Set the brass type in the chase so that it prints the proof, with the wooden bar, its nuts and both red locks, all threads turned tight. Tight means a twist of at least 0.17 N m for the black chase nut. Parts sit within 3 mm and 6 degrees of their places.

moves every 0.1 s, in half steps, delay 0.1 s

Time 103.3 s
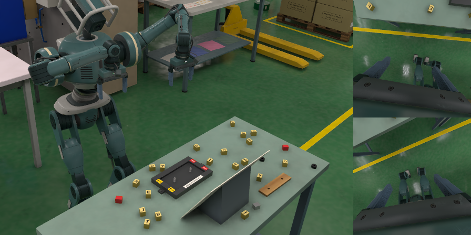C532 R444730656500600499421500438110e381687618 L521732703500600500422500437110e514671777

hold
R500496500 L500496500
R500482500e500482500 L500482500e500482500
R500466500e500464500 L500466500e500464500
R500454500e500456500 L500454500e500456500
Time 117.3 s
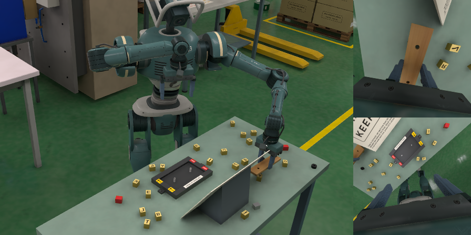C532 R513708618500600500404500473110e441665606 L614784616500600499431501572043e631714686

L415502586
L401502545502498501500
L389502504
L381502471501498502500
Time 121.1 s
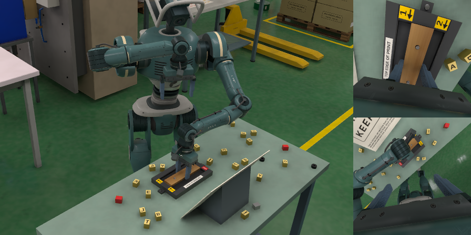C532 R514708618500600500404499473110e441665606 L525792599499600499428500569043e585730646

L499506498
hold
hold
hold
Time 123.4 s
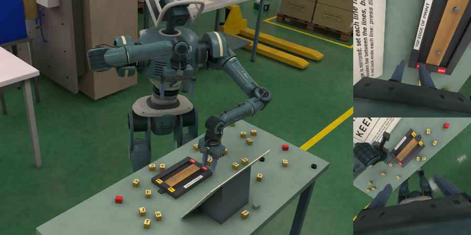C532 R513708618500600500404500473110e441665606 L557785605499600499428500569036e607725657

L625500525
L625500527
L625502527499500498500
L625500527
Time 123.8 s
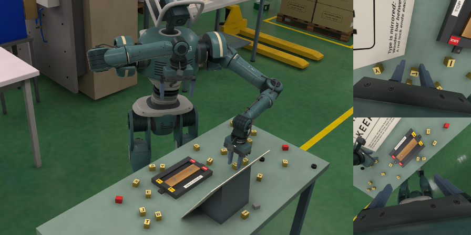C532 R513708618500600500404500473110e441665606 L585785611499600500428500569036e623720673

L625500525e537470560
L625500525e531468553
L626500525
L626500525
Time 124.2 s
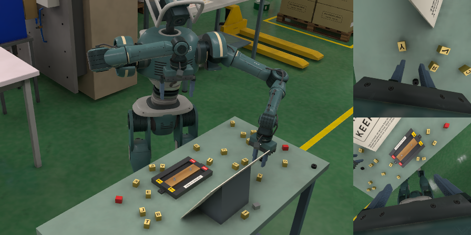C532 R513708618500600500404500473110e441665606 L613785617500600500428500569036e631714687

L627500527
L625500527
L625500525
L626500525
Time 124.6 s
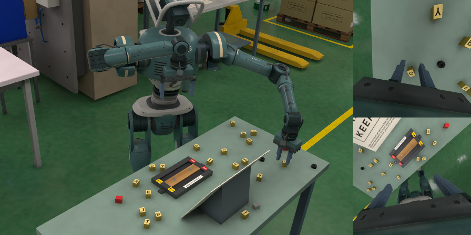C532 R513708618500600500404500473110e441665606 L641785623499600500428500569036e634711695

L625502525
L620502524
L607502522499500498500
L582504517
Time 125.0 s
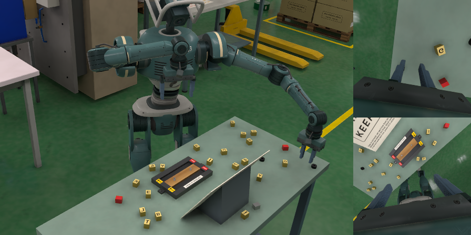C532 R513708618500600500404500473110e441665606 L668785629499600500428499569036e634711694

L550510508
L523512501
L510510499
hold
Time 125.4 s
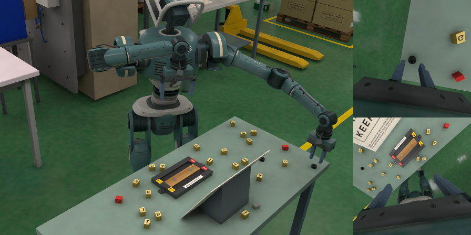C532 R513708618500600500404500473110e441665606 L678787631499600500428500569036e632713688

hold
L500500500
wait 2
L498512501
L496524501
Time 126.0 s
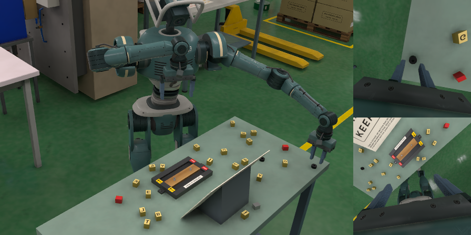C532 R513708618500600500404500473110e441665606 L678788631500600500428500569036e631713687

L496532499
L498534499
L500530500
L500522500500498500478
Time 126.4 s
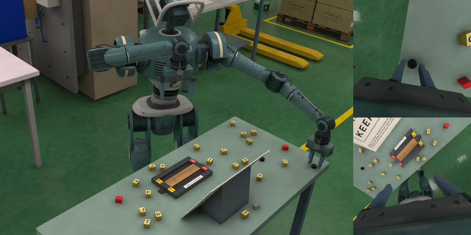C532 R513708618500600500404500473110e441665606 L677795631500600500428500569036e630716685

L501510502
hold
L500500500
L500498500
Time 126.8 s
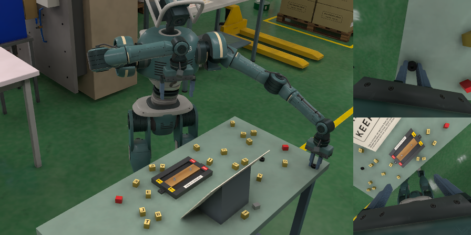C532 R513708618500600500404500473110e441665606 L677797631500600500427500568022e629718684

L500482500e509484510
L500464500
L489448497500496500500
L473442494500488500500
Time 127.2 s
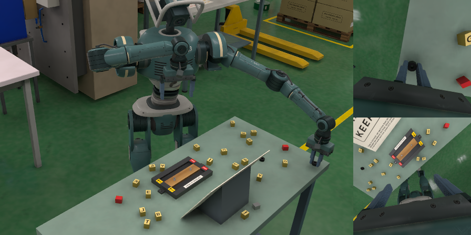C532 R513708618500600500404500473110e441665606 L677791631500600500427500568022e631715686

L443458486500474500500
L414482478501460502500
L392496474501450502500
L380500469501442502500
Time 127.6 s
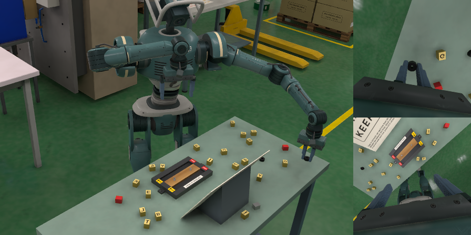C532 R513708618500600500404500473110e441665606 L662784627501600500413501549022e634710694

L376500468501440502500e499500496
L374500469501440502500
L373500467501440502500
L376502468501440502500
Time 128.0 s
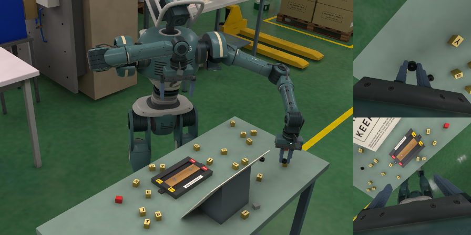C532 R513708618500600500404499473110e441665606 L635784620501600500400501507022e634711694

L376500468501440502500
L376500468501440502500
L378500468501440502500e473522445
L378500468501440502500e467520439
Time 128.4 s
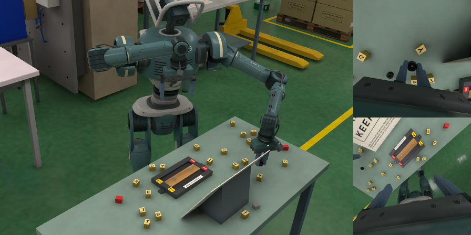C532 R513708618500600500404499473110e441665606 L607784613500600500407500462022e630716686

L378500468500440500500
L378500468500440500500
L378500468501442502500
L376500468501440502500
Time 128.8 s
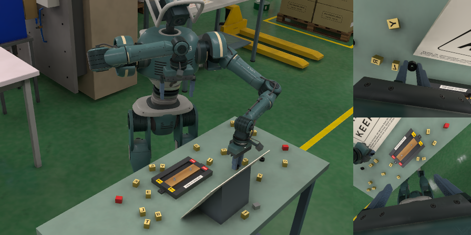C532 R513708618500600500404499473110e441664606 L580784606500600500433500426022e621722672

L376500468500440500500e428526434
L378500468500440500500e420520436
L378500468500440500500e411520441
L378500468500440500500e404518445
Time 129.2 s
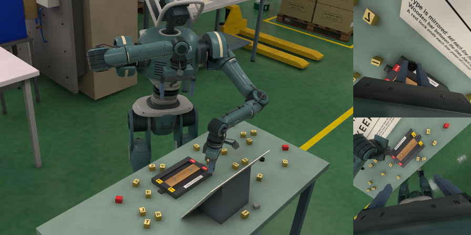C532 R513707618500600500404499473110e441665606 L552784599500600500473500404022e604728657

L378500468500442500500e398514451
L384498470498444501500e398508460
L399500476499452502500e410502471
L421502480501462502500
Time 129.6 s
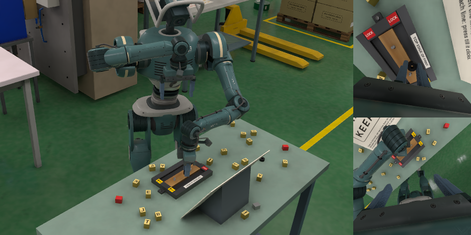C532 R513708618500600500404499473110e441665606 L526784592500600500516500401022e582731646

L452508487500476500500
L479514494498490501500
L495514497
L498508501500498500500
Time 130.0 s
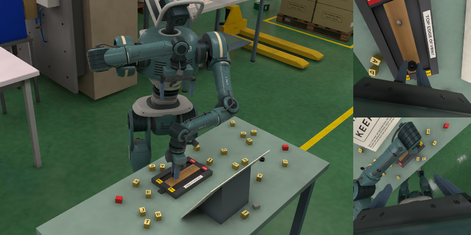C532 R513708618500600500404499473110e441665606 L517786590500600500531500405022e570731643

L498502501
hold
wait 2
L500502500
L501504502
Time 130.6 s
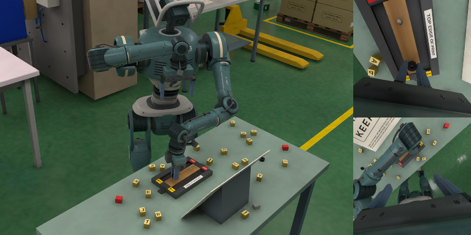C532 R513708618500600500404500473110e441665606 L517787590500600500531500405022e570732644

L501506502
L500506500
L500506500
L500506500
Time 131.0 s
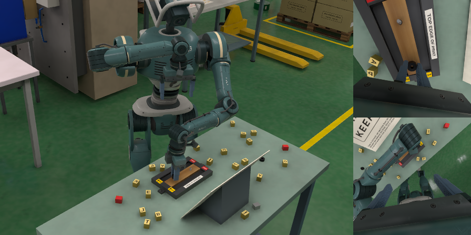C532 R513708618500600500404500473110e441665606 L517788590500600500531500405022e570732644

L500506500
L500508500
L500500500
hold
hold
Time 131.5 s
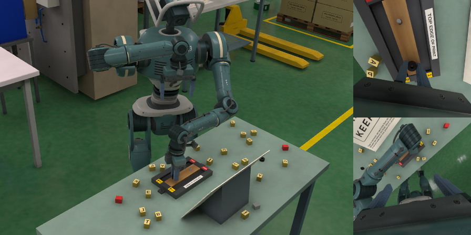C532 R513708618500600500404500473110e441665606 L517788590500600500531500405022e569732644

hold
hold
hold
hold
L500502500
L500504500
L500506500
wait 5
L499506498
L498506501
L499506502
L501504502
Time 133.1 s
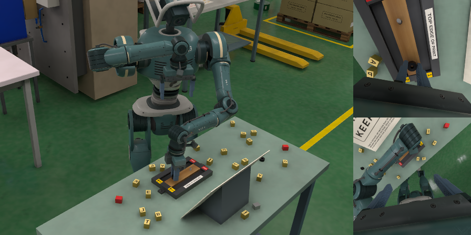C532 R513708618500600500404500473110e441665606 L517788590500600500531500405022e569732644

L501504504
L503506503
hold
L506506498
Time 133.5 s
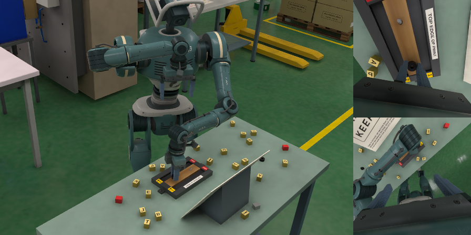C532 R513708618500600500404500473110e441665606 L517788590500600499531499405022e570732644

L503504497
L500500500
L500502500
L498504501
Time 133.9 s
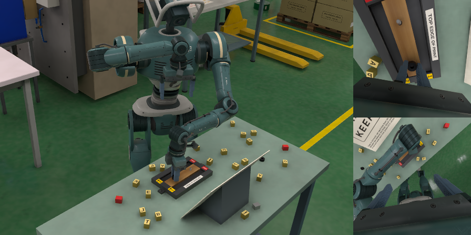C532 R513708618500600500404500473110e441665606 L517789590500600500531500405022e570733644

L500504500
L500506500
L500506500
L500506500
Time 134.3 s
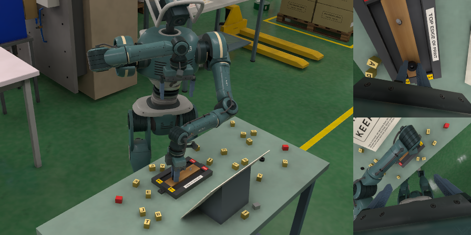C532 R513708618500600500404500473110e441665606 L517790590500600500531500405022e569733644

L500508500
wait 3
L500506500502500499500
hold
L500500500500500500500
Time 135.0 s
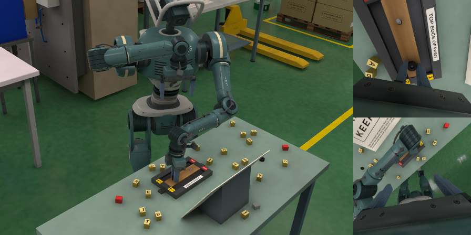C532 R513708618500600500404499473110e441665606 L517790590500600500531500405022e569733644

hold
hold
hold
hold
L500500500500508500500
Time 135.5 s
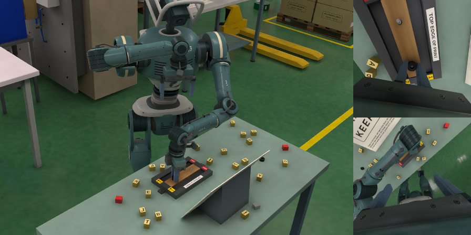C532 R513708618500600500404500473110e441665606 L517790590500600500531500405022e569733644

L499500498500548500500
L499500498500590500500
L500500500498610501500
L500500500499614502500e512480490
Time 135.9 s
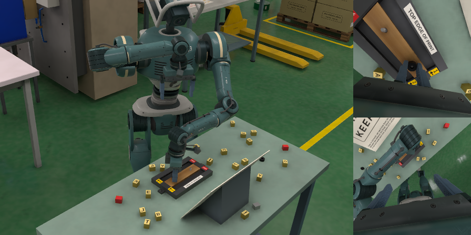C532 R513708618500600500404500473110e441665606 L517790590500600500485500401022e570732644

L500500500498612501500
L500500500498614501500
L498500501498612501500
L498500501499614502500e508480491
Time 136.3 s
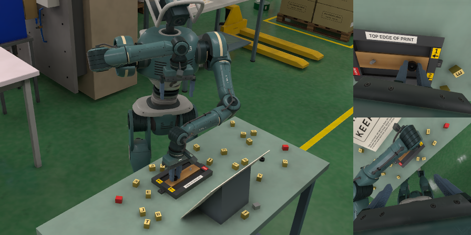C532 R513708618500600500404500473110e441665606 L517790590500600500415500447022e571728642

L498500501499614502500
L500500500499614502500
L500500500498614501500
L500500500498614501500
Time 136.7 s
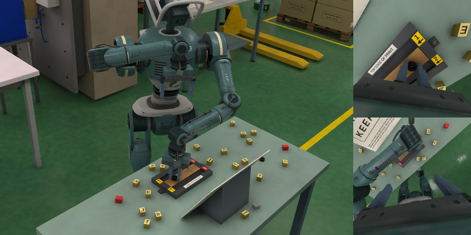C532 R513708618500600500404500473110e441665606 L517790590500600500405500530022e572724640

L500500500499614502500e504484493
L500502500498612501500
L500502500498612501500
L500502500500614500500
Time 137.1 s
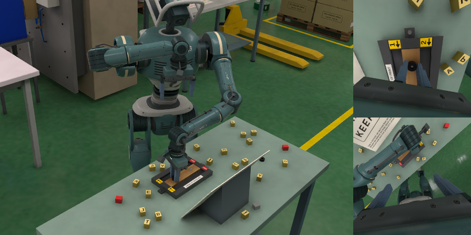C532 R513708618500600500404500473110e441665606 L517790590500600500461500592022e573721639

L500502500498614501500e503486495
L500502500499614502500
L500502500498614501500
L500502500498614501500
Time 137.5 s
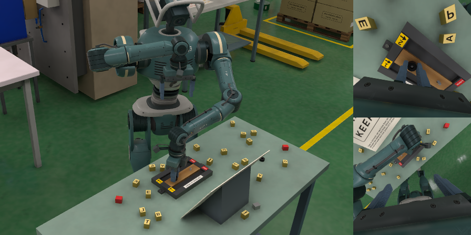C532 R513708618500600500404500473110e441665606 L517790590500600500545500589022e573718638

L500502500498614501500e501488496
L500502500499614502500
L500502500499612502500
L500502500499612502500
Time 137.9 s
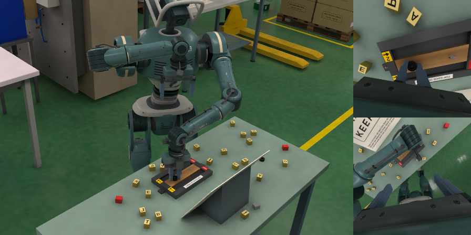C532 R513708618500600500404500473110e441665606 L517790590501600501597499524022e572716637

L498502501499614502500e501490498
L498502501499606502510
L498502501499566502500
L500500500499524502500
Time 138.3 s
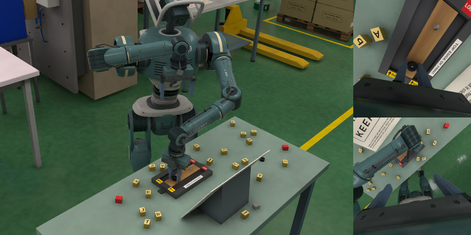C532 R513708618500600500404500473110e441665606 L517791590501600500585500448030e572715636

hold
L500498500500492500500
L499498498500452500500
L499498498502410499500
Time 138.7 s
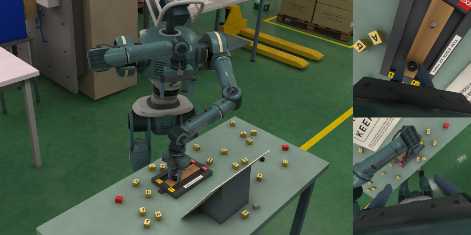C532 R513708618500600500404500473110e441665606 L517790590500600500586500450032e573715637

L500498500502390499500e501504502
L500498500500388500500
L500498500500388500500
L500500500502386499500e499506502
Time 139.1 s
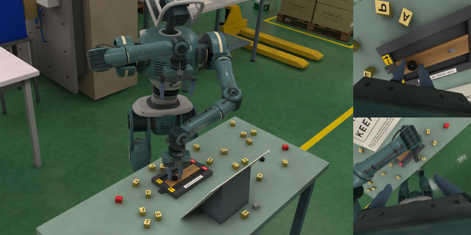C532 R513708618500600500404500473110e441665606 L517790590500600500596500529032e573716637

L500500500502388499500
L500498500502388499500
L500500500502388499500
L500502500501388498500e499508502
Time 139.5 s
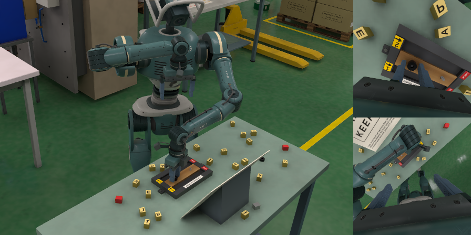C532 R513708618500600500404500473110e441664606 L517790590500600500541500591032e573718638

L500500500501386498500
L500498500500386500500
L500500500500388500500
L501502502502388499500e499508504
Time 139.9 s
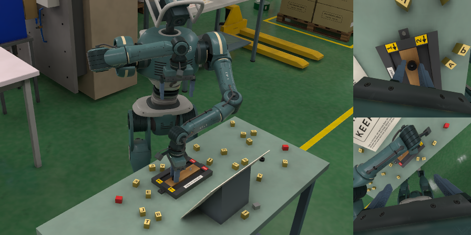C532 R513708618500600500404500473110e441665606 L517790590500600500457500590032e573721639

L498500501502388499500
L499500498502388499500
L500500500500388500500
L502500499500388500500e502512506
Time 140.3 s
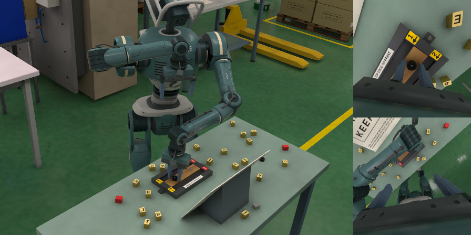C532 R513708618500600500404500473110e441665606 L517790590500600500404500528032e572723640

L502500499502388499500
L500500500502386499500
L498500501500388500500
L500500500500396500482e498512507
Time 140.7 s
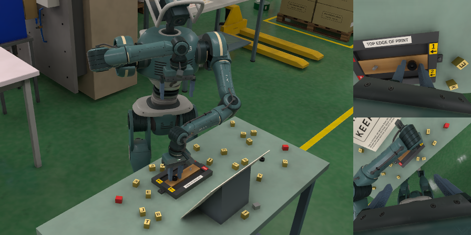C532 R513708618500600500404500473110e441665606 L517790590500600500417500445032e572727641

L500500500500436500500
L500502500500478500500
hold
hold
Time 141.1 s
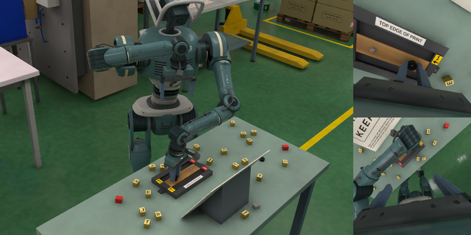C532 R513708618500600500404500473110e441664606 L517790590500600500444500417023e571728642

hold
L500502500500548500500
L500502500500596500500
L500502500500612500500
L500502500498612501500e505482490
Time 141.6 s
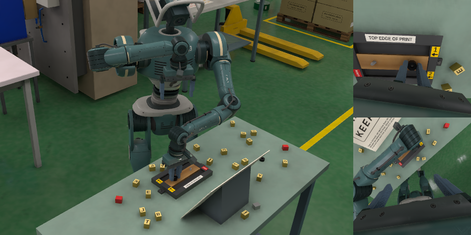C532 R513708618500600500404500473110e441664606 L517790590500600500413500451023e572727642

L500502500498614501500
L500502500500614500500
L501502502500612500500
L501502502498612501500e504484493
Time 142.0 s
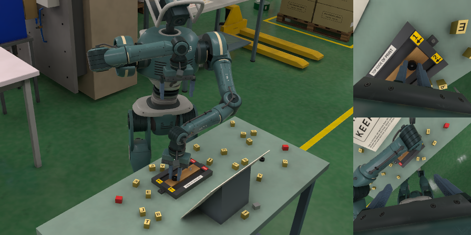C532 R513708618500600500404500473110e441665606 L517790590500600500406500534023e572724640

L501502502500614500500
L501502502500614500500
L501502502500614500500
L501502502500614500500
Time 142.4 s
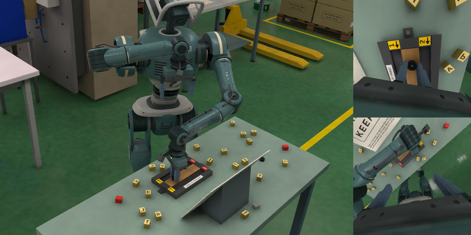C532 R513708618500600500404500473110e441665606 L517790590500600500465500594023e573721639

L500502500498614501500e500484494
L500502500498612501500
L500502500498614501500
L500502500498614501500
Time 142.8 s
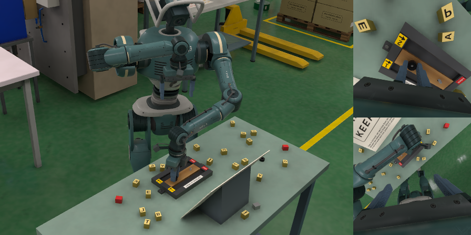C532 R513708618500600500404500473110e441665606 L517790590500600500549500587023e573718638

L500502500498612501500
L500502500499614502500e501488496
L500502500499614502500
L500502500498614501500
